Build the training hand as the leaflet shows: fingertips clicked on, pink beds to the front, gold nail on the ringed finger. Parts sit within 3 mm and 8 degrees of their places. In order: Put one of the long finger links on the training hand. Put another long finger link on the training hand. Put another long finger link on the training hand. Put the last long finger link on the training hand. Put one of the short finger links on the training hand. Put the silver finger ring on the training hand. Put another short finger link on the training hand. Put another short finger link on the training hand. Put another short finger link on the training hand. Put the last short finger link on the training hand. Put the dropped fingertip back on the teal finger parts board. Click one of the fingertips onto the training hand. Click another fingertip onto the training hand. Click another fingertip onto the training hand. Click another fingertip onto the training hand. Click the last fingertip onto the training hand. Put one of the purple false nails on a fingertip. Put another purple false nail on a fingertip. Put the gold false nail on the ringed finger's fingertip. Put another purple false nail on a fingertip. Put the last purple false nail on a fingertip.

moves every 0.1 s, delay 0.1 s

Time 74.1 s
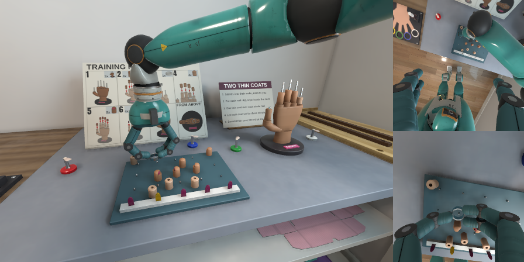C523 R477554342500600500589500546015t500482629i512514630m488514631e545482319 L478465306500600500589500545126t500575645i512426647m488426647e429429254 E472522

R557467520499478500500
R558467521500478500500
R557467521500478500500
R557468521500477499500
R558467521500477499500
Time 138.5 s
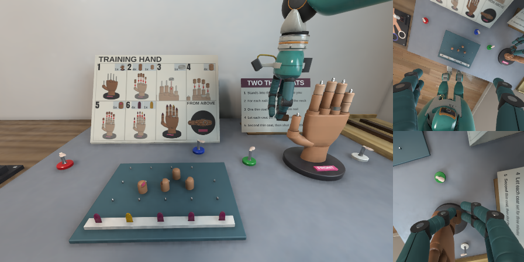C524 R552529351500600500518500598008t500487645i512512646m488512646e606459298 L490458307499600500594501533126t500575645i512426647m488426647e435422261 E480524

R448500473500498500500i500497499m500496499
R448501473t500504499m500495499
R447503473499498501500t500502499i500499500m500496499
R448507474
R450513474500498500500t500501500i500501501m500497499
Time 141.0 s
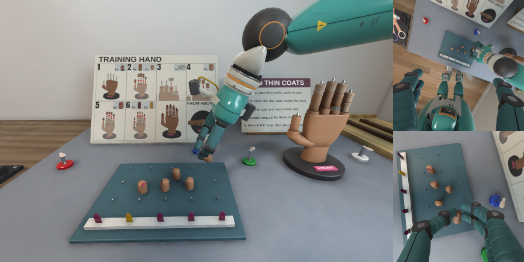C524 R505542327458590511513494599007t500488645i512512646m488512647e599473302 L490458307500600500594500533126t500575645i512426647m488426647e435422261 E480524

R502504500504500517500
R502503500504500517500
R502503500504500517500
R501503500505500517500
R501504499505500517500
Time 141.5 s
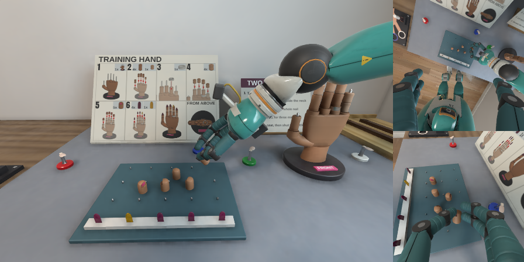C524 R505543327432571517515491598007t500488646i512512646m488512647e611477294 L490458307500600500594500533126t500575645i512426647m488426647e435422261 E480524

R501504499504500517500
R501503500504500515500e505499496
R500503501503500512500e497487505
R500501501503500510500e492480511
R501501502503501509500
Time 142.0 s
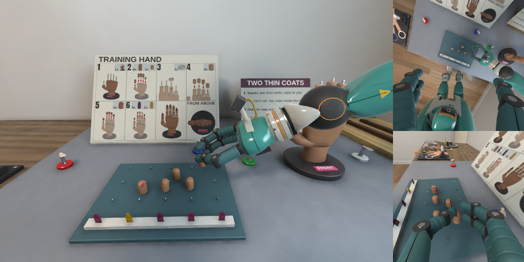C524 R505544327416549522518488598007t500488646i512512646m488512647e615478290 L490458307499600500594501533126t500575645i512426647m488426647e435422261 E480524

R501502499501500508500
R500501499501500505500
hold
hold
hold
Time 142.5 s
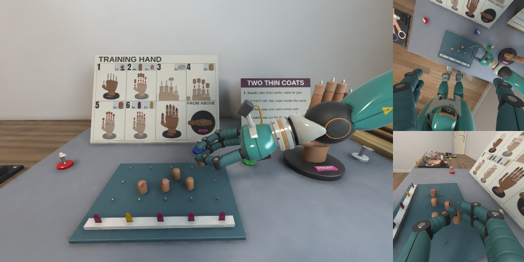C524 R505544326412540523520487597007t500488646i512512646m488512647e613475292 L490458307499600500594501533126t500575645i512426647m488426647e435422261 E480524

R502505500501500506500
R503510500502500510500
R503511499502499508500
R501509500
R500507500
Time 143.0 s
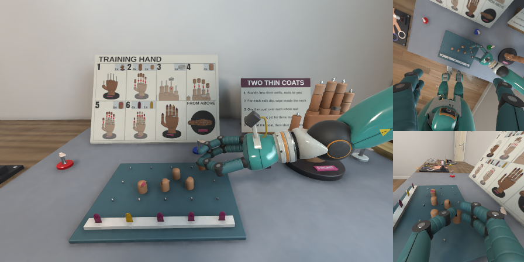C524 R506548326408531523520487597007t500488646i512512646m488512647e612478293 L490458307499600500594501533126t500575645i512426647m488426647e435422261 E480524

R499506500
R500505500
R500504500
hold
R500501500m500499499
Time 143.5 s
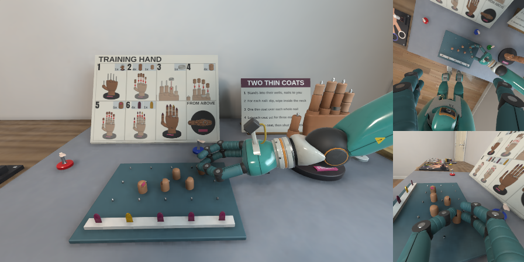C524 R506550326408531523520487597007t500488646i512512646m488512647e611481293 L490458307499600500594501533126t500575645i512426647m488426647e435422261 E480524

Rt500501500m500499500
R500501500t500499500i500501500m500501500
Rt500497500i500503500m500502500
Rt500496500i500504500m500504500
Rt500495500i500505500m500505500
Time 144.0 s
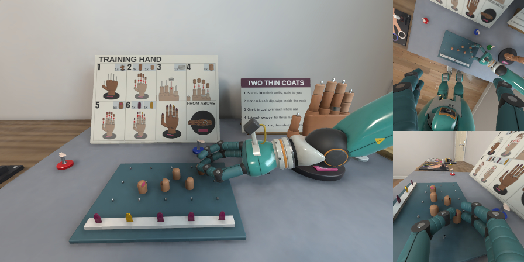C524 R506551326408531523520487597009t500487646i512513646m488513647e611481293 L490458307499600500594501533126t500575645i512426647m488426647e435422261 E480524

Rt500489500i500508500m500509500
Rt500489500
Rt500493500m500505500
Rt500499500
hold
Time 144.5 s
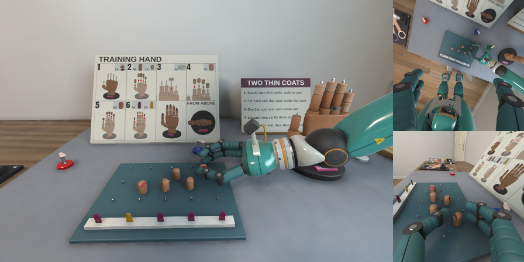C524 R506551326408531523520487597029t500476646i512522646m488522647e611481293 L490458307499600500594501533126t500575645i512426647m488426647e435422261 E480524

Rt500502500
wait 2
R502498500
R505496499
R508493498
R510491497
R511491497
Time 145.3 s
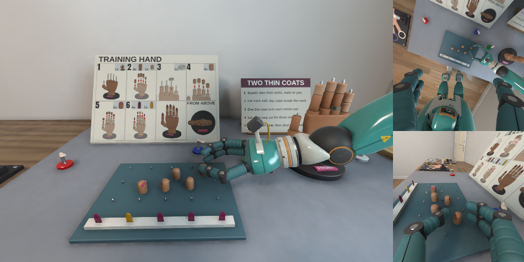C524 R508549326408531523520487597028t500477646i512522646m488523647e612479292 L490458307500600500594501533126t500575645i512426647m488426647e435422261 E480524

R510491497
R508492498499500496500
R505493499498500493500
R502495499497500490500
R500496499497500488500
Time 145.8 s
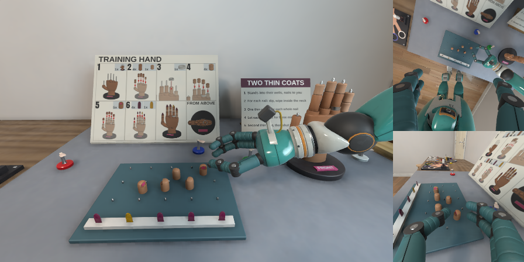C524 R512545325409535523520487597028t500477646i512522646m488523647e616472290 L490458307499600500594501533126t500575645i512426647m488426647e435422261 E480524

R499496500497500486500
R498496500496500484500
R498496500495500483500
R498496500495500483500
R497496501496500482500
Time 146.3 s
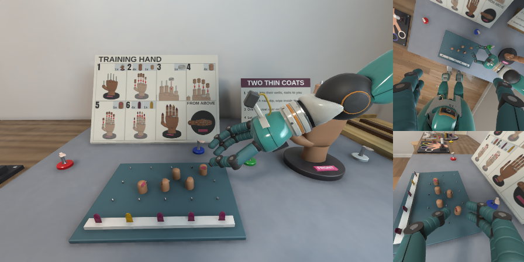C524 R513543325423560520517489598028t500477646i512522646m488523647e616466291 L490458307499600500594501533126t500575645i512426647m488426647e435422261 E480524

R497497500496500482500t500503500i500497501m500496500
R497497500495500482500t500504499i500499500m500496499
R497497500495500483500t500503500i500498500
R497498501496500483500t500503499i500498499m500497499
R496498501496500483500t500506498i500495499m500495499
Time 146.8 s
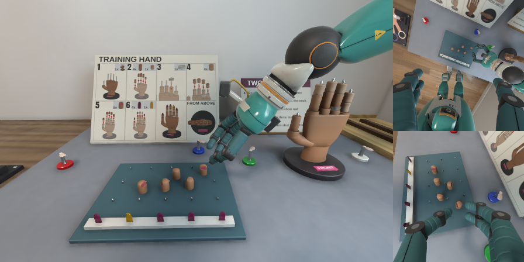C524 R512542325446583514514493599022t500480645i512520646m488519647e608461297 L490458307499600500594501533126t500575645i512426647m488426647e435422261 E480524

R495498500495500482500t500499500i500499500m500500501
R495498501495500482500t500498501m500501501
R495498501496500482500
R496499501496500483500m500501500
R496499500496500485500
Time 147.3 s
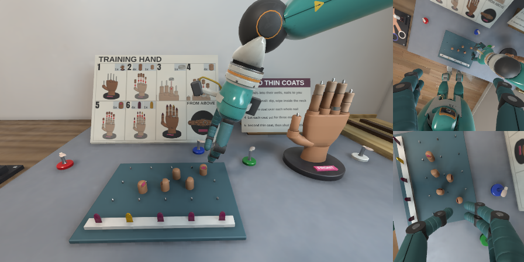C524 R510541325476597506512496599020t500481645i512518646m488518647e593458305 L490458307499600500594501533126t500575645i512426647m488426647e435422261 E480524

R496499500497500487500
R497500501498500489500
R497500501498500491500
R498500500498500495500
hold
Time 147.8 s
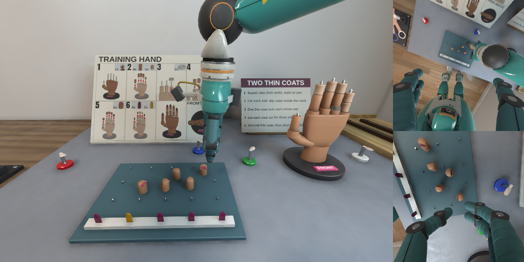C524 R509541325497600501511499599021t500480645i512518646m488518647e579458310 L490458307499600500594501533126t500575645i512426647m488426647e435422261 E480524

hold
L495500495e492495495
L489500489e484490490
R500500500 L484499485e479493490
L482500483e476497490
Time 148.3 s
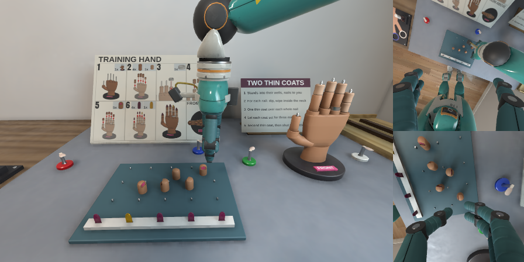C524 R509541325500600500511500599021t500480645i512518646m488518647e578458310 L488458304499600500594501533126t500575645i512426647m488426647e431420259 E480524

L479501480
L476500477
L475500475
L475500475
L475500475
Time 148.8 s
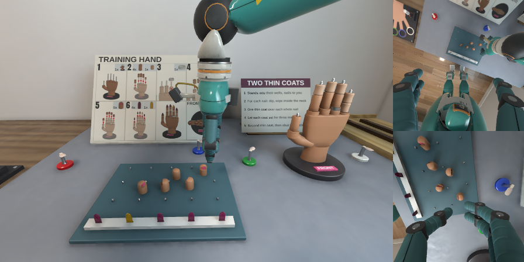C524 R509541325500600500511500599021t500480645i512518646m488518647e578458310 L476458293500600500594500533126t500575645i512426647m488426647e416419252 E480524

L474500475
L474500476
L475500476
L478500478
L482500482e483498480
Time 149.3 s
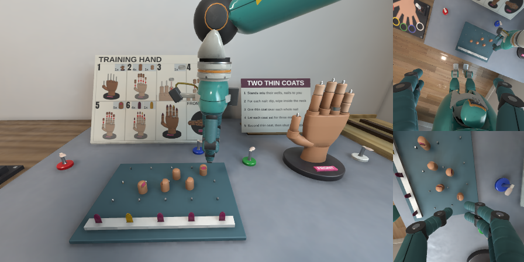C524 R509541325500600500511500599021t500480645i512518646m488518647e578458310 L462458280500600500594500533126t500575645i512426647m488426647e401421241 E480524

L485500485e487498483
L487500488
L492500493
hold
hold
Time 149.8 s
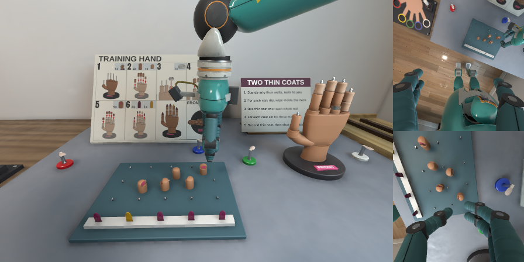C524 R509541325500600500511500599021t500480645i512518646m488518647e578457310 L454458273500600500594500533126t500575645i512426647m488426647e394420233 E480524

hold
R497496499500497500500
R493492497500493500500
R483489494500483500500
R473488490500471499500
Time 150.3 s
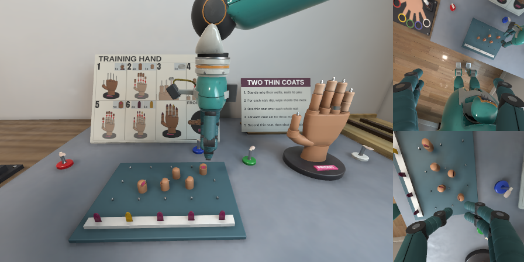C524 R507539325500600500507500600021t500480645i512518646m488518647e577457310 L454458273500600500594501533126t500575645i512426647m488426647e394420233 E480524

R462492486501460499500
R455498483501452500500
R453505483500450500500e456506500
R455510484500453500500e456508498
R463517487500461500500e463512496
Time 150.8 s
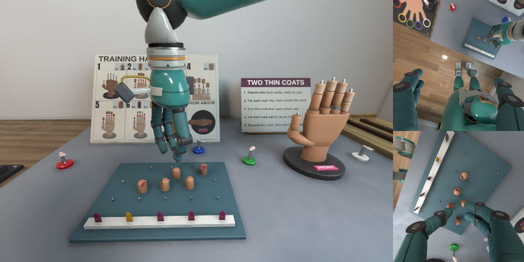C524 R487537318500600500437500578021t500480645i512518646m488518647e559458312 L454458273499600500594501533126t500575645i512426647m488426647e394420233 E480524

R474524490500471500500 L500501500
R485518495500483501500
R495512498500493501500
R499505500
hold
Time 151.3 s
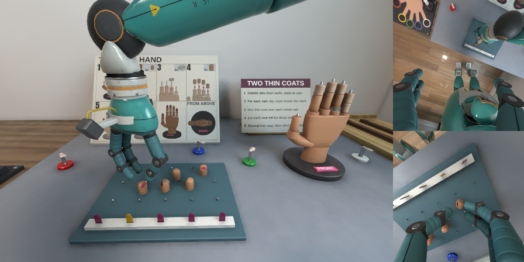C524 R475546313500600500409500542021t500480645i512518646m488518647e547465310 L454459273500600500594501533126t500575645i512426647m488426647e394421233 E480524

hold
hold
R500505500
R500510500
R500512500
R500511500
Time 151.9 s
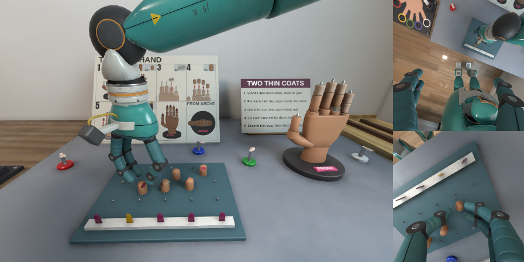C524 R475549313500600500409500542021t500480645i512518646m488518647e546466310 L454459273500600500594501533126t500575645i512426647m488426647e394421233 E480524

R500509500
R500506500t500504500i500497500m500495500
R500504500t500505500i500496500m500494500
R500503500t500505500i500496500
Rt500505500i500496500m500494500
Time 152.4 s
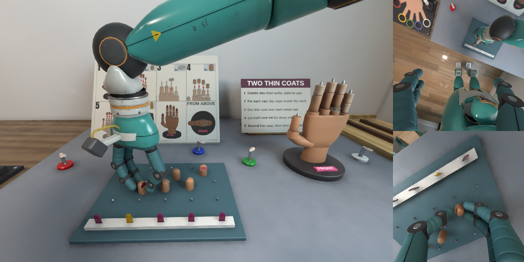C524 R475553313500600500409500542016t500483646i512516646m488515647e546469310 L454459273500600500594501533126t500575645i512426647m488426647e394420233 E480524

Rt500505500i500496500m500494500
Rt500500499i500496501m500499500
Rt500506497i500496498m500494497
Rt500518491i500488494m500486493
R500499500t500527485i500481490m500479489
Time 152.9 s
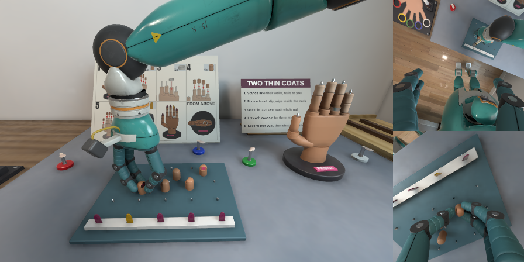C524 R475553313500600500409500542009t500486645i512513647m488511647e546469310 L454459273500600500594501533126t500575645i512426647m488426647e394421233 E480524

R501495500t500521489i500484493m500485493
R505486501500502500500t500519490
R512478503500504500500
R526469507500508500500m500486494
R541464511500513500500
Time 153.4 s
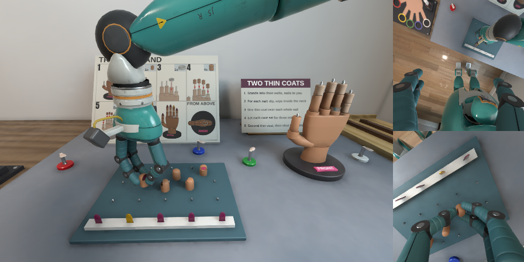C524 R477548314499600500410499544005t500489644i512513646m488509646e549466311 L454459273500600500594500533126t500575645i512426647m488426647e394420233 E480524

R552462513500517500500t500520490i500482492m500485493
R559461515500519500500t500523487i500480490m500482491
R560461515500519501500t500526485i500477489m500480490e560472490
R561462515500519500500t500527484i500476488m500479489e559472484
R561461516500520500500m500480490e556476479
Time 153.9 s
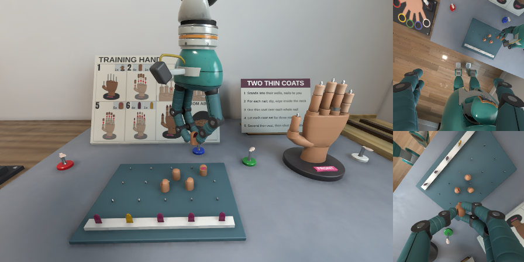C524 R501529320499600501425498567005t500489644i512513646m488509646e578451309 L454459273500600500594500533126t500575645i512426647m488426647e394421233 E480524

R560461516500520500500e553478474
R562461516500520500500
R561461516500519500500
R560462516500519500500
R560463516501520499500
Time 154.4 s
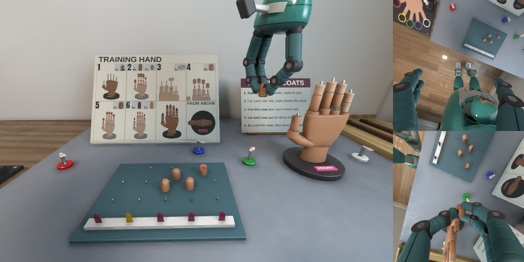C524 R538506329498600503458497591004t500490644i512513646m488509646e606440295 L454458273500600500594500533126t500575645i512426647m488426647e394420233 E480524

R560470515501519499500
R556481514501518500500
R546497512500515500500t500524487i500478489m500481491
R534509510500511499500t500518491i500482492m500486494
R519513506500506499500
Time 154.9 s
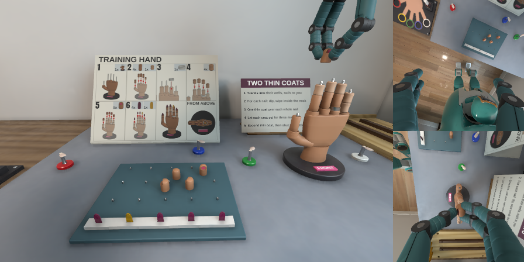C524 R568493337499600505490495599004t500490644i512513646m488509646e621438280 L454458273500600500594500533126t500575645i512426647m488426647e394420233 E480524

R508509503
hold
R500501500
hold
hold
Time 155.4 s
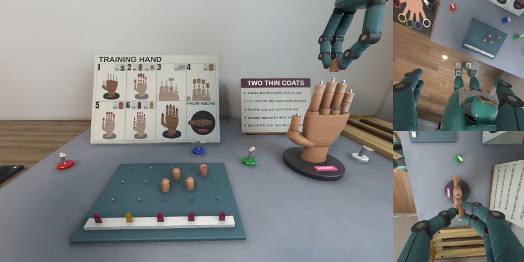C524 R573497338500600505496495600005t500489644i512513646m488509646e622439279 L454458273500600500594501533126t500575645i512426647m488426647e394420233 E480524

R500500500500501500500
hold
hold
R501504499501503500500
R502507499502506501500
R502508499
